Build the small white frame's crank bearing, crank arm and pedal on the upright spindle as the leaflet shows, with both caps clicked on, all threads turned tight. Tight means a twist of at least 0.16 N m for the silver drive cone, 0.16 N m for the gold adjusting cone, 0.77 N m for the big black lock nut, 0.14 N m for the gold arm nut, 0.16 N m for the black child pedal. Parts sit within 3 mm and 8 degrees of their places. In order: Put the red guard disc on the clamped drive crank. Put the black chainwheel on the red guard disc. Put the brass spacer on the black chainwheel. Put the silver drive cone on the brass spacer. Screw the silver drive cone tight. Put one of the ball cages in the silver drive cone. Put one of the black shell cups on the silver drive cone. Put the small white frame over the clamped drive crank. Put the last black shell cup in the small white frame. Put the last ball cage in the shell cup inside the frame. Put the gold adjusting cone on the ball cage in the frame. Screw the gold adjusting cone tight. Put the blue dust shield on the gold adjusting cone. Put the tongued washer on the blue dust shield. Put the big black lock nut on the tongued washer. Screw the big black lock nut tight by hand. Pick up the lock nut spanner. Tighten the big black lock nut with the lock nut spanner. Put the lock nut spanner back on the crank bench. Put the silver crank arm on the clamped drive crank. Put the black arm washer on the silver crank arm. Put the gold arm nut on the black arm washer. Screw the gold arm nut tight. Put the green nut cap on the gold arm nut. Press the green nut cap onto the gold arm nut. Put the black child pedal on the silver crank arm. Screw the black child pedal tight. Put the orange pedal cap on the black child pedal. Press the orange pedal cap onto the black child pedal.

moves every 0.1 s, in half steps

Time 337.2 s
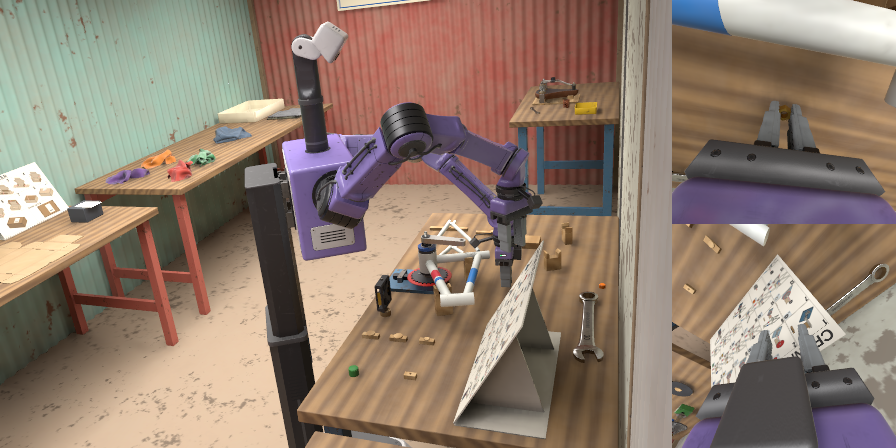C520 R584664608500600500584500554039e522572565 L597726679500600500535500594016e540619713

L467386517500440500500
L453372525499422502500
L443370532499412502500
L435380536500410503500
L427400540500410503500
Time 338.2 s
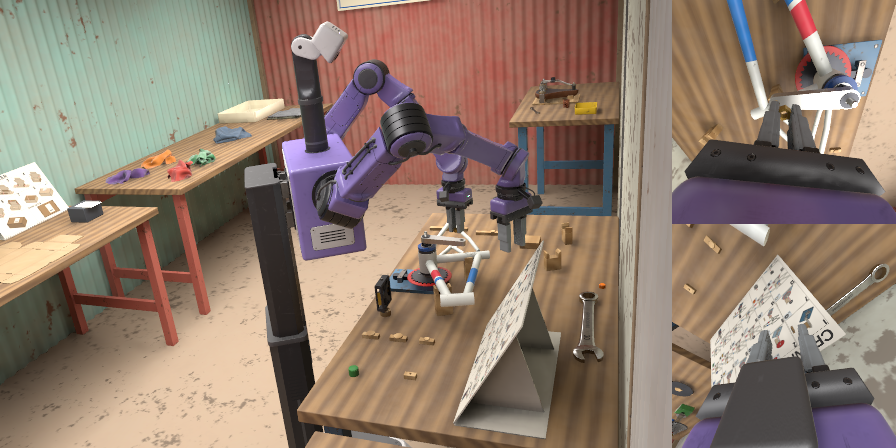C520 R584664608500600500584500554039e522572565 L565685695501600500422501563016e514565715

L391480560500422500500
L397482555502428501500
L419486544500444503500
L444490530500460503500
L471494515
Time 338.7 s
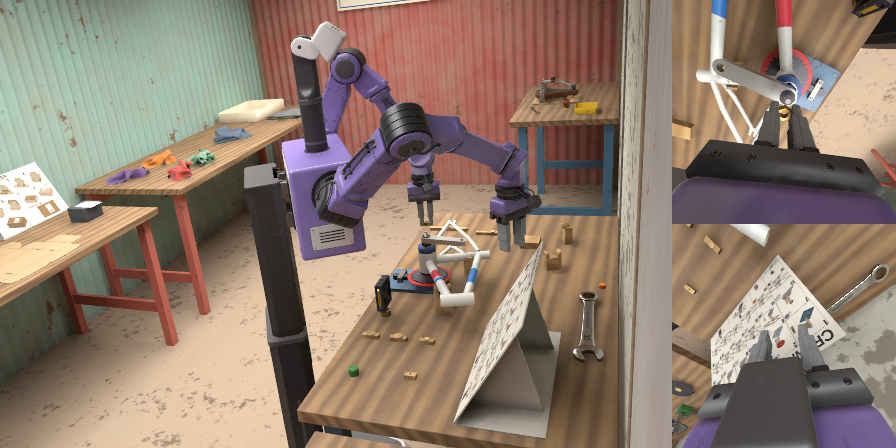C520 R584664608500600500584500554039e522572565 L543681707500600500401500515016e499556715

L490498507
L499500502500498500500
hold
hold
L498512493
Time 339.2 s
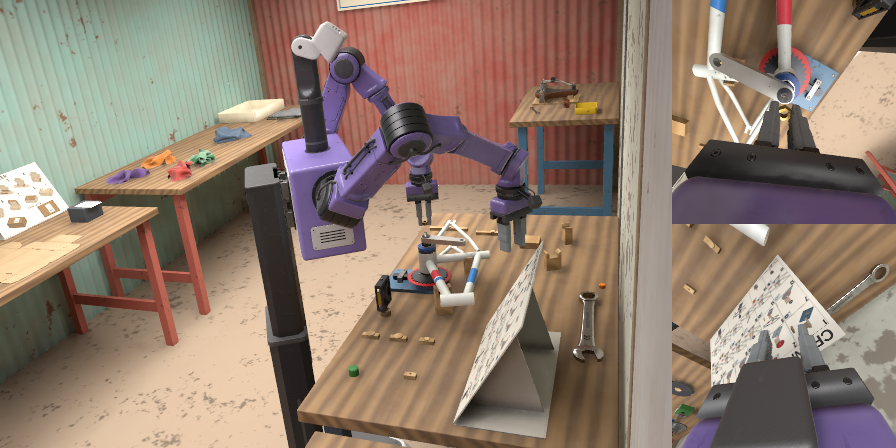C520 R584664608500600500584500554039e522572565 L543681707500600500401500513016e498555715

L498522486
L498524486
L502518491
L500514497
L500512500
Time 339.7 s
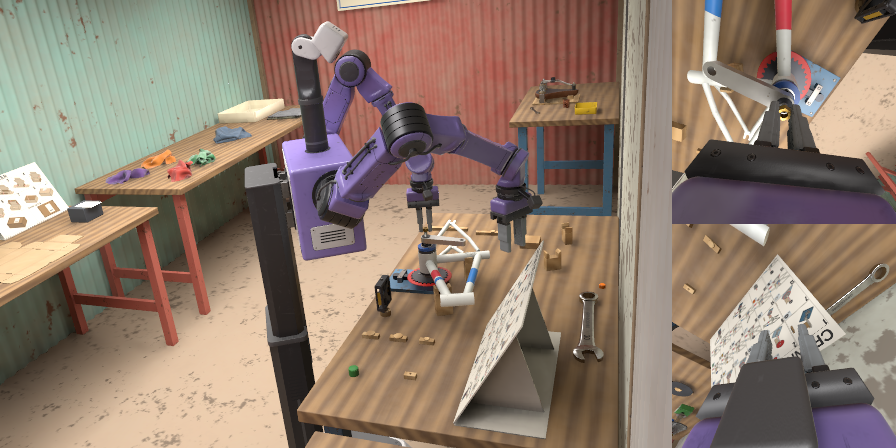C520 R584664608500600500584500554039e522572565 L543685705500600500401500513016e501557712

L499512502
L499512502
L500514500
L500512500
L500508500
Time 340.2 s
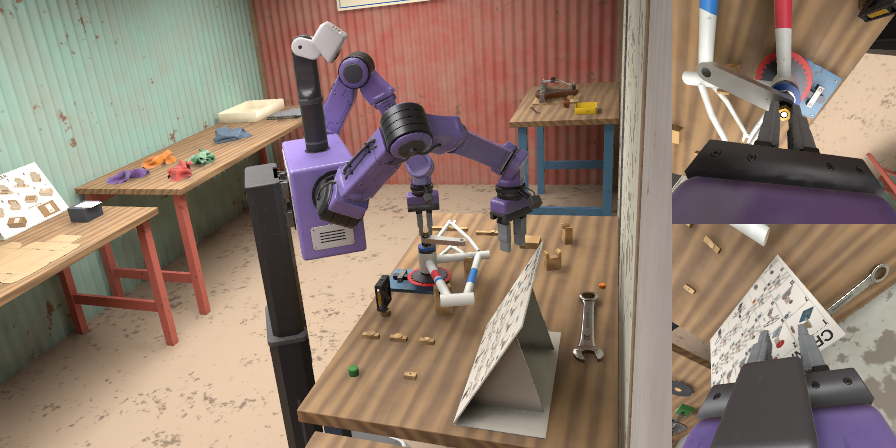C520 R584664608500600500584500554039e522572565 L543688705500600500401500513016e504559712

hold
L500502500
hold
hold
L500502500500516500500
L500502500500538500500
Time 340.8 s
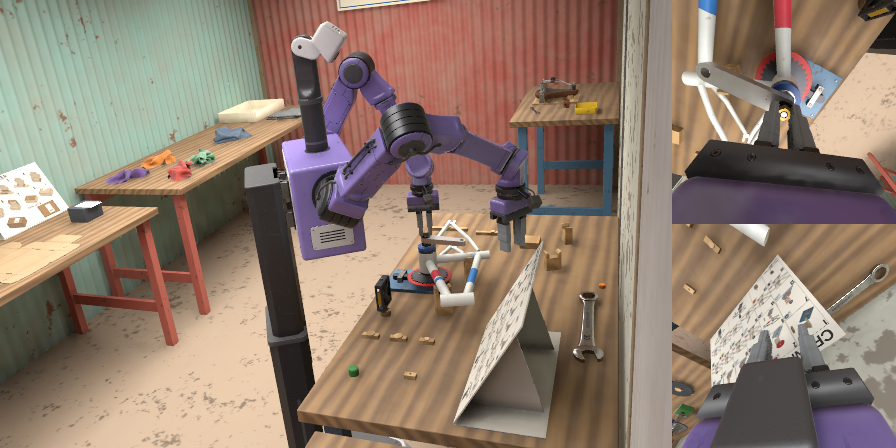C520 R584664608500600500584500554039e522572565 L543688705500600500401500516016e504559712

L500502500500572500500
L500502500500602500500
L500502500500624500500
L500502500500634500500e518506559
L500502500500636500500
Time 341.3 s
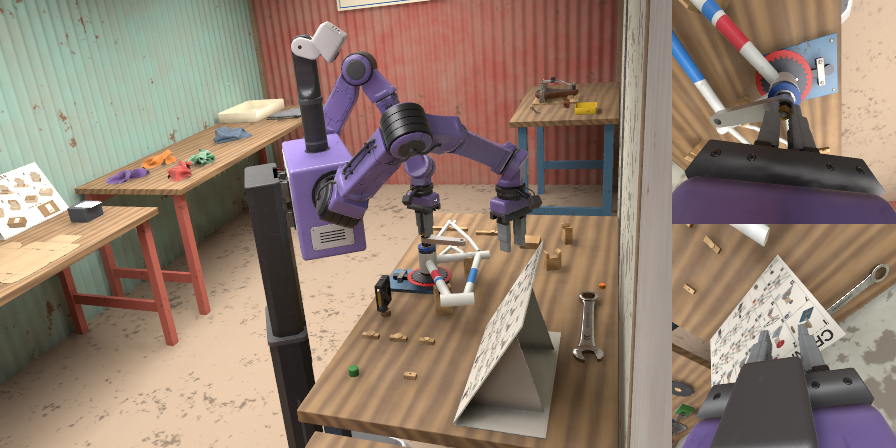C520 R584664608500600500584500554039e522572565 L543688705500600500442500581016e507559721

L500502500500638500500
L500502500500638500500
L500502500500638500500
L500502500500638500500e519524577
L500502500500638500500
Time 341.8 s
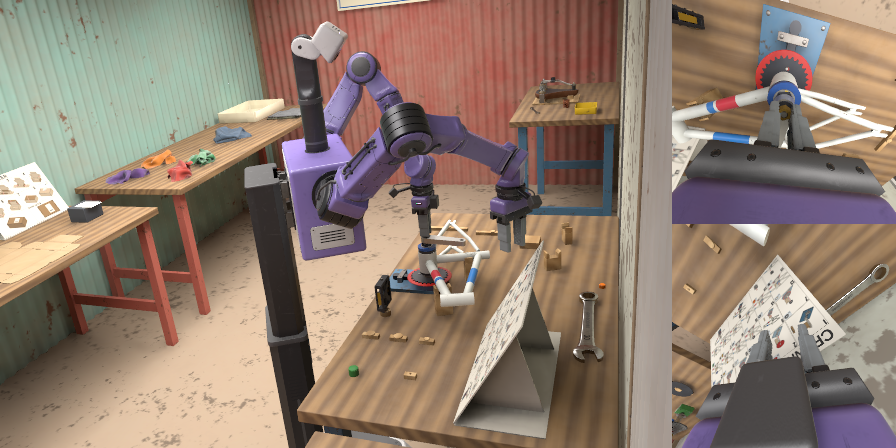C520 R584664608500600500584500554039e522572565 L543688705500600500546500589016e510562736

L500502500500638500500
L500502500500638500500
L500502500500638500500e516546578
L500502500500636500500
L500502500500636500500
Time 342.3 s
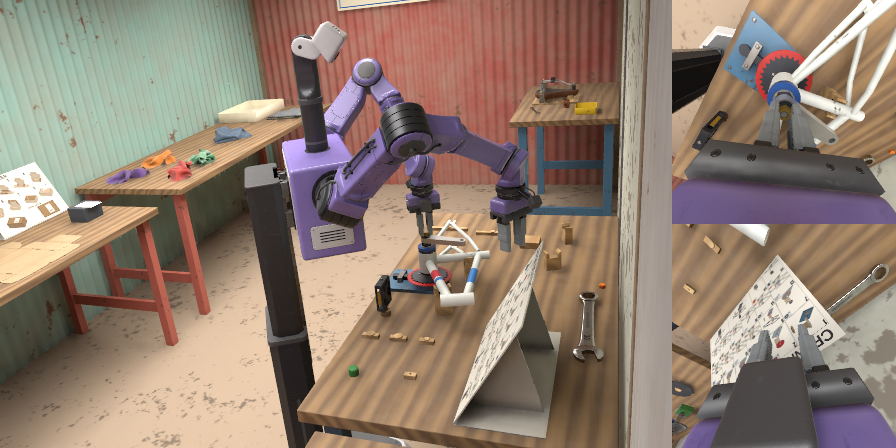C520 R584664608500600500584500554039e522572565 L543689705500600500600500499016e514571754

L500502500500636500500e509552560
L500502500500638500500
L500502500500638500500
L500502500500638500500e506552545
L500502500500636500500
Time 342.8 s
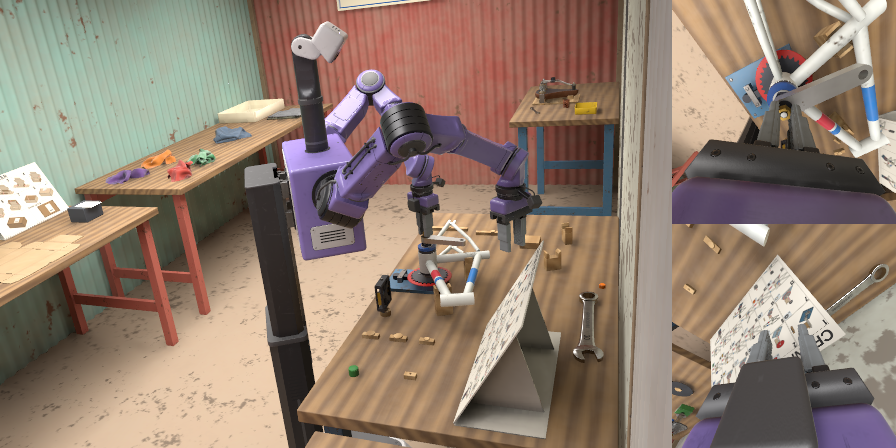C520 R584664608500600500584500554039e522572565 L543689705500600500553500415016e515582766

L500502500500636500500
L500502500500636500500e501546531
L500502500500636500500
L500502500500636500500
L500502500500634500500e501540521
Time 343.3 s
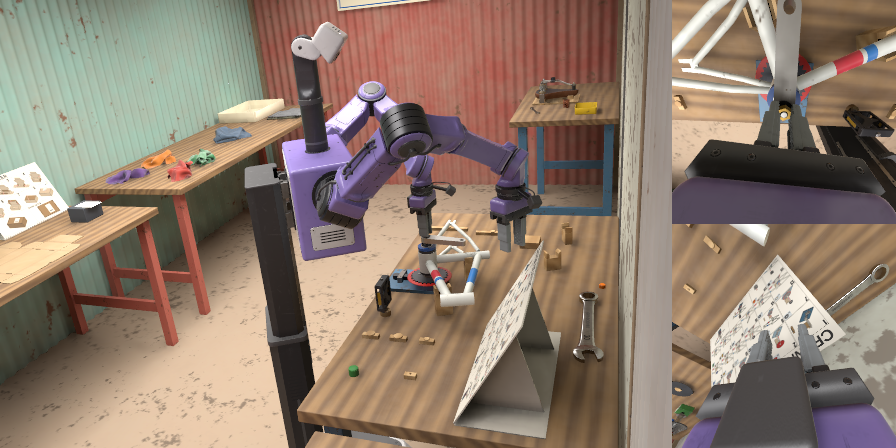C520 R584664608500600500584500554039e522573565 L543689705500600500440500420016e516592773

L500502500500624500500
L500502500500598500500
L500502500500568500500
L498502499500536500500
hold
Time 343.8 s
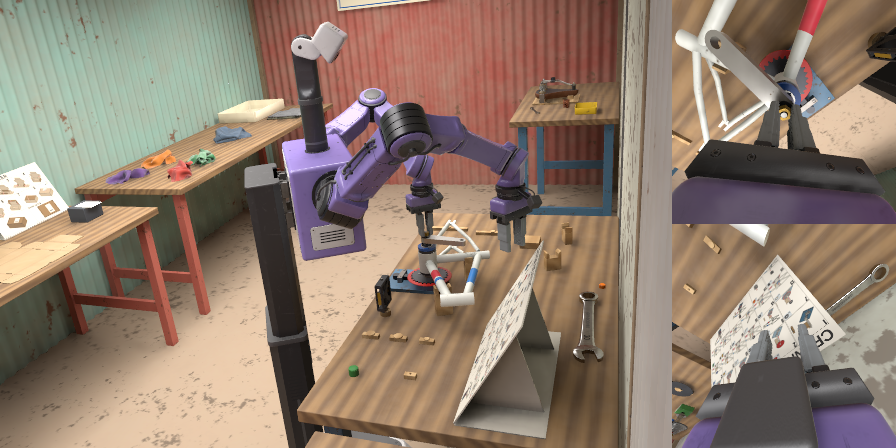C520 R584664608500600500584500554039e522572565 L543689705500600500403500477016e516598776

hold
hold
L498502499500498500513
hold
hold
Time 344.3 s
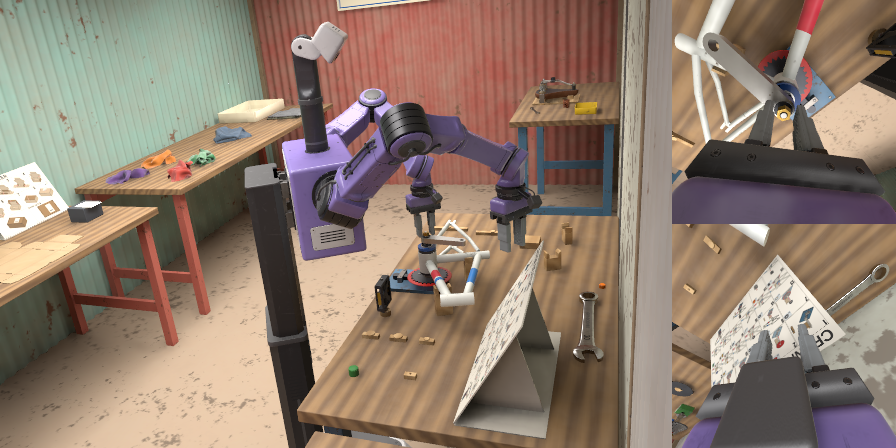C520 R584664608500600500584500554039e522572565 L543689705500600500402500480029e516598776

hold
L500500500500492500500
L500500500500476500500
L500500500500448500500e501492496
L500500500500414500500
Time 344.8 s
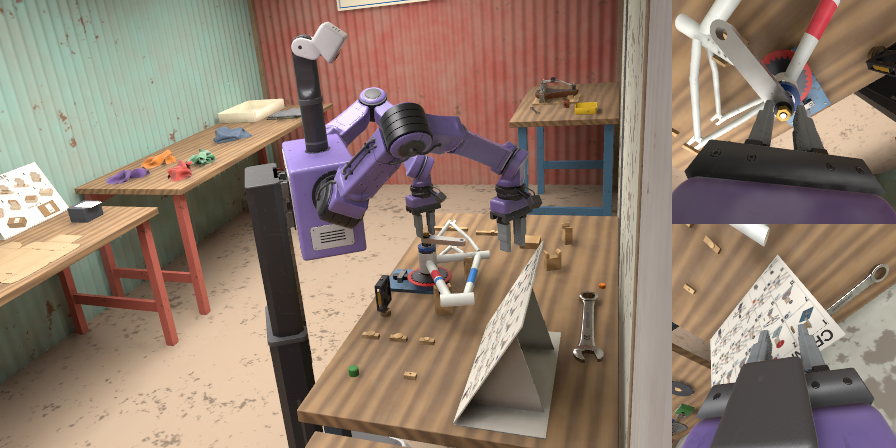C520 R584664608500600500584500554039e522572565 L542689705500600500409500459029e516597775

L500498500500388500500
L500498500500374500500e499466484
L500498500500368500500
L500500500500366500500
L499500502500366500500e499460472
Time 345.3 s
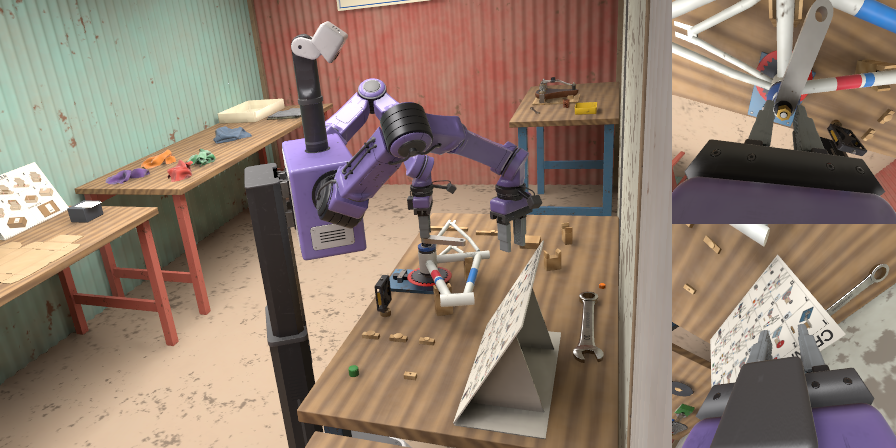C520 R584664608500600500584500554039e522572565 L542689705500600500487500401029e516589771

L500500500500366500500
L500500500500366500500
L500500500500366500500e498458463
L500500500500366500500
L498500499500366500500
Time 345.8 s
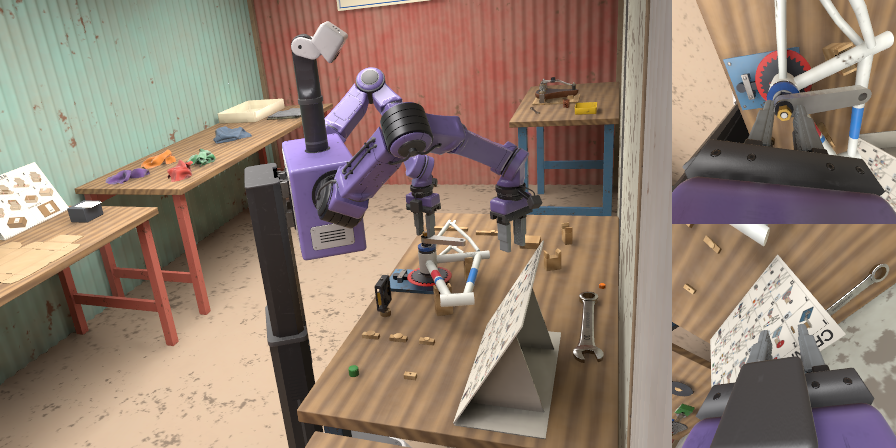C520 R584664608500600500584500554039e522572565 L542689705500600500575500434029e515579763

L500498500500366500500e493454447
L500498500500366500500
L500498500499364502500
L499500502500366500500
L500500500500366500500e489462431
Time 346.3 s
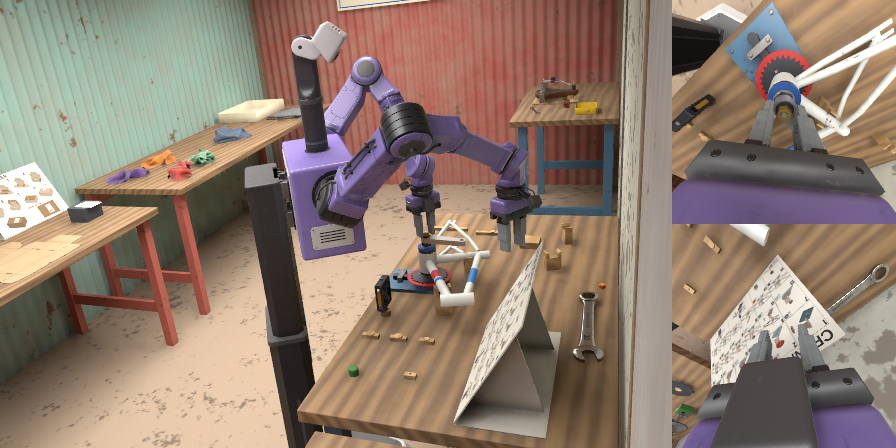C520 R584664608500600500584500554039e522572565 L542689705500600500589500545029e513568748

L500500500500366500500
L500500500499366502500
L500500500500366500500
L500500500500366500500
L500498500500366500500
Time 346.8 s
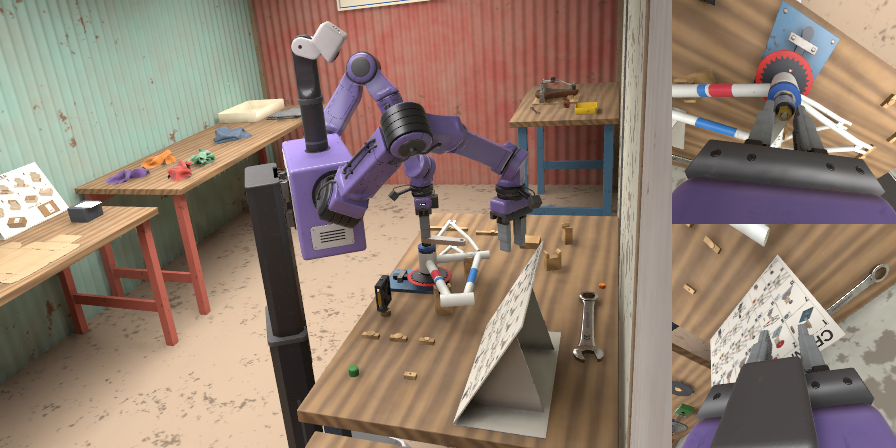C520 R584664608500600500584500554039e522572565 L542689705500600500501500600029e510561731

L499498502500368500500
L500500500500368500500e486492449
L500500500500366500500
L500500500500366500500
L500500500500368500500
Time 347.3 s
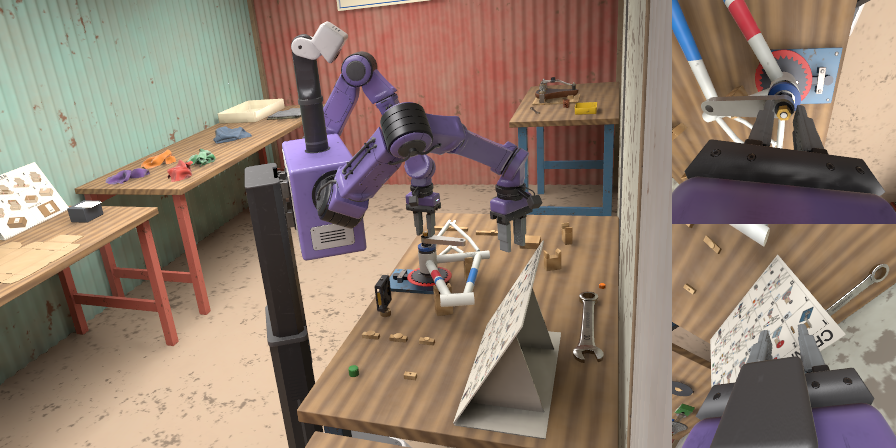C520 R584664608500600500584500554039e522572565 L542689705500600501412500548029e506559718

L500500500500374500500
L500500500498392499500e491500468
L500500500498420499500
L499500502500452500500e498500499
L499500502500478500500
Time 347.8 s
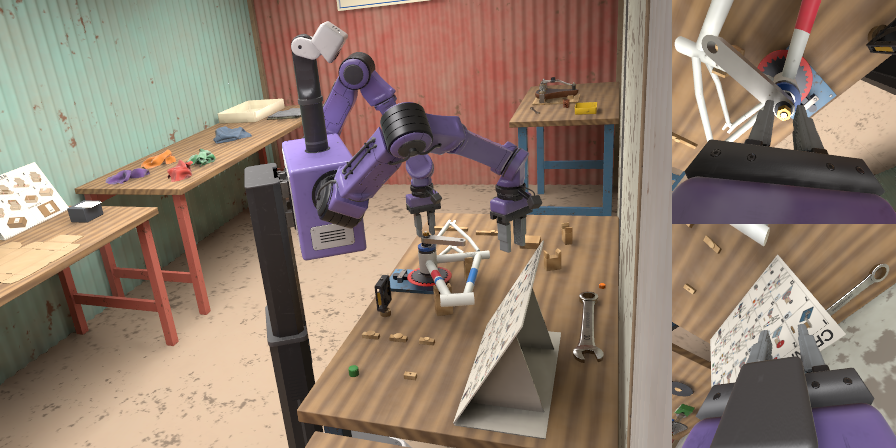C520 R584664608500600500584500554039e522572565 L543689705500600500402500481029e504559711

L500500500500494500471
hold
hold
hold
L500500500500508500500
L500500500500524500500
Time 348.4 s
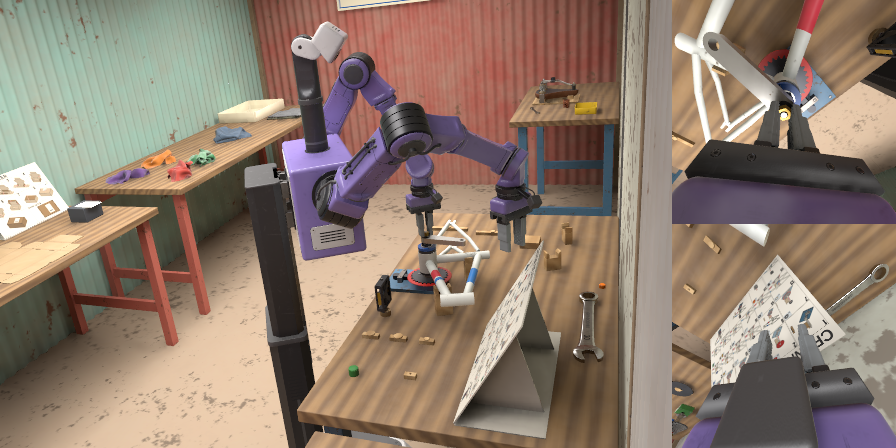C520 R584664608500600500584500554039e522572565 L543689705500600500402500480016e504559711

L500500500500554500500
L498500499500588500500
L498500499500614500500
L498500499500628500500
L498500499499634502500
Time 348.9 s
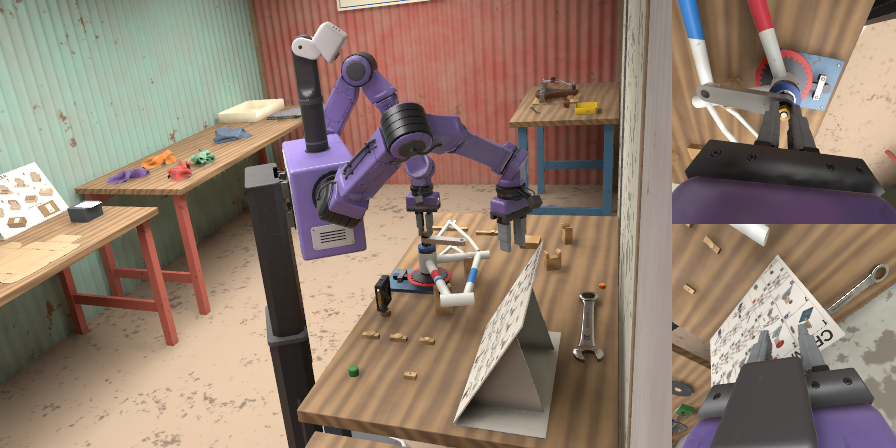C520 R584664608500600500584500554039e522572565 L543689705500600500408500539016e506559718

L498500499499636502500
L498500499499636502500
L498500499499636502500e517514571
L497500500500636500500
L497500500500636500500e518524579
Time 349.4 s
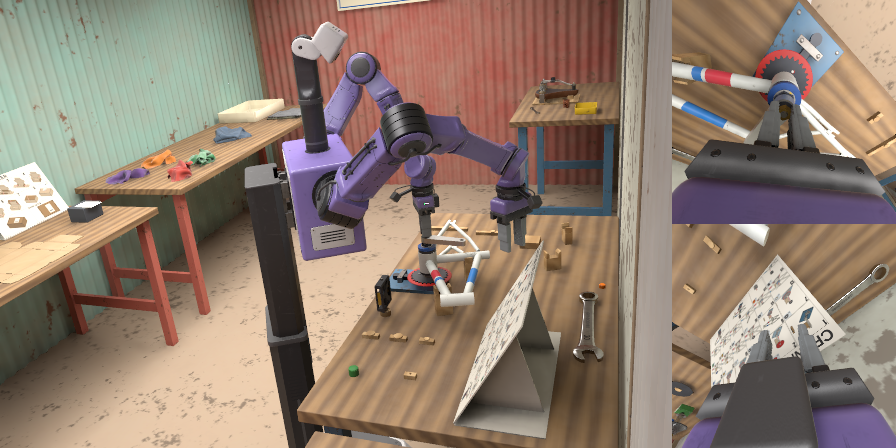C520 R584664608500600500584500554039e522573565 L543689705501600500504500600016e510562732

L497500500500636500500
L497500500500636500500
L497500500500636500500
L497500500502636501500e516546578
L499500502502636501500
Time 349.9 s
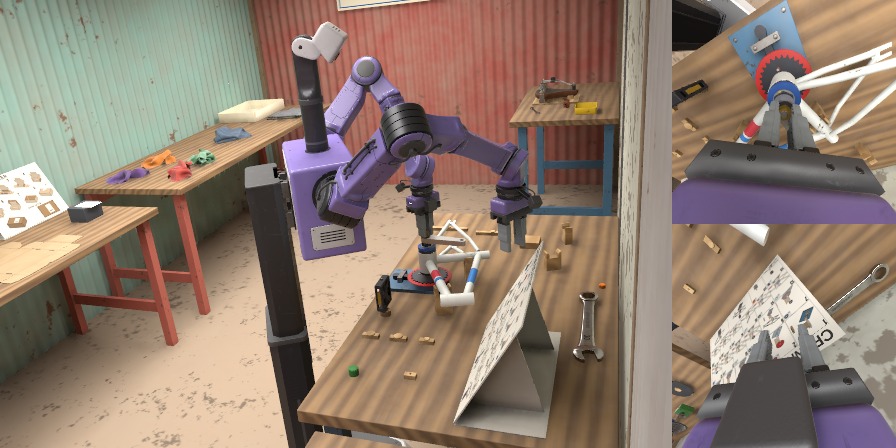C520 R584664608500600500584500554039e522572565 L543689705500600500591500542016e513569750

L499500502500636500500
L499500502500636500500
L499500502500636500500e506550555
L499500502500636500500
L499500502500636500500e505550546
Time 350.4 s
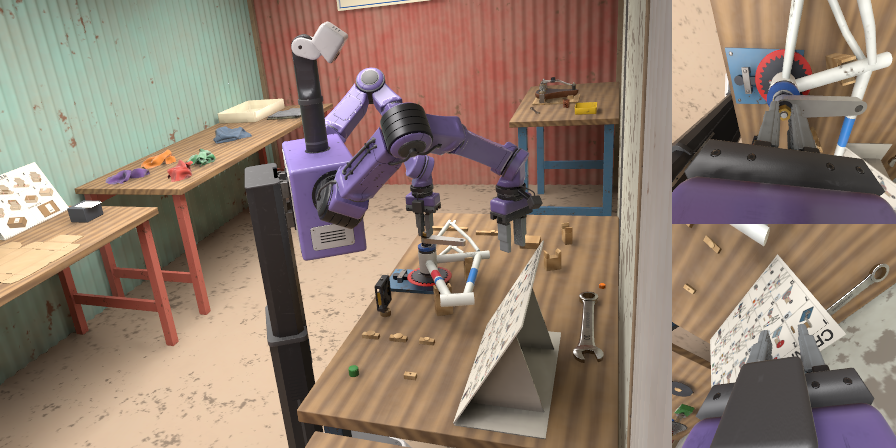C520 R584664608500600500584500554039e522572565 L542689705500600500585500447016e515581764

L500500500500636500500
L500500500500636500500e503546535
L500500500500636500500
L500500500500636500500e500544530
L500500500500636500500
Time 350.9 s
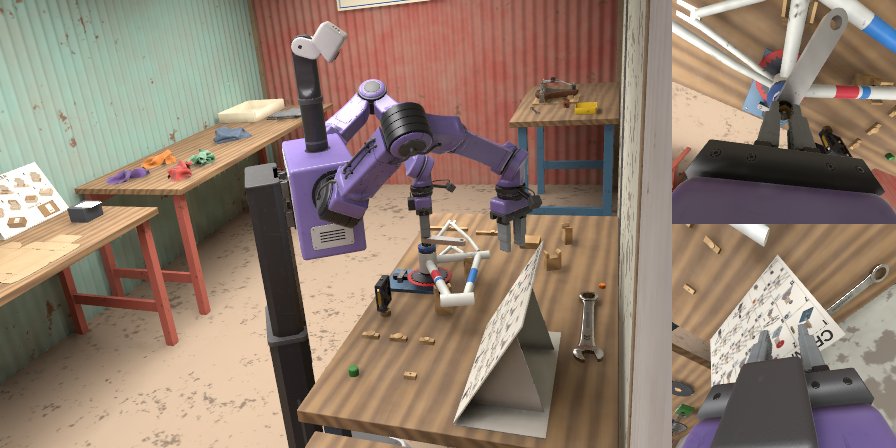C520 R584664608500600500584500554039e522572565 L542689705500600500481500402016e516591772

L500500500500636500500
L500500500500634500500e500536520
L500500500500630500500
L500500500500612500500
L500500500500582500500
